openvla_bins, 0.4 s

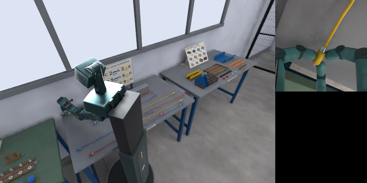R -707 236 1402, 8 79 61, 59 46 -67, 18, tips 0 -19 137, 14 8 136, -14 8 136. Base. Camera 1030, -8 -78 -62

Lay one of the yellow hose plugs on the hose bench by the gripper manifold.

124 94 101 139 129 148 5 128 128 128 128 127 128 127 128 128 128 128 128
